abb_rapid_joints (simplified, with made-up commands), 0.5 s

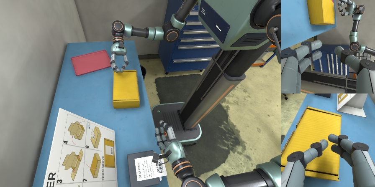R joints 14 3 85 61 -94 -7, 499 -56 125, 2 85 -53, 97 12 23, 2, tips 0 -9 145, 12 8 147, -12 13 146. L joints -21 54 88 131 -78 60, 351 309 144, 13 -95 -29, -14 -31 94, 24, tips 0 21 145, 12 -20 147, -12 -20 147. Torso joints 783. Base. Camera 495 501 662, -13 -58 -81, -99 14 6
T_ROB_R: MoveAbsJ [13.7,2.7,85.4,61.0,-93.6,-7.3], v10, fine, tool0;
T_ROB_R: g_MoveTo 1.9;
T_ROB_R: Set_thumb [0.0,-8.5,145.3];
T_ROB_R: Set_index [11.5,8.1,146.7];
T_ROB_R: Set_middle [-11.5,12.8,146.5];
T_ROB_L: MoveAbsJ [-20.8,54.2,88.3,131.2,-77.8,60.0], v10, fine, tool0;
T_ROB_L: g_MoveTo 23.9;
T_ROB_L: Set_thumb [0.0,21.2,145.1];
T_ROB_L: Set_index [11.5,-20.0,146.6];
T_ROB_L: Set_middle [-11.5,-19.6,146.7];
Set_torso [783.4];
Set_base [0.0,0.0,0.0];

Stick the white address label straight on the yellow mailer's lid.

T_ROB_R: MoveAbsJ [13.5,2.7,85.6,60.9,-93.4,-7.2], v10, fine, tool0;
T_ROB_R: g_MoveTo 0.0;
T_ROB_R: Set_thumb [0.0,-5.1,145.3];
T_ROB_R: Set_index [11.5,4.4,146.7];
T_ROB_R: Set_middle [-11.5,6.7,146.6];
T_ROB_L: MoveAbsJ [-26.1,60.5,70.4,147.4,-85.5,85.2], v300, fine, tool0;
T_ROB_L: g_MoveTo 24.3;
T_ROB_L: Set_thumb [0.0,21.5,145.2];
T_ROB_L: Set_index [11.5,-20.3,146.7];
T_ROB_L: Set_middle [-11.5,-20.0,146.8];
Set_base [-0.1,0.0,0.0];
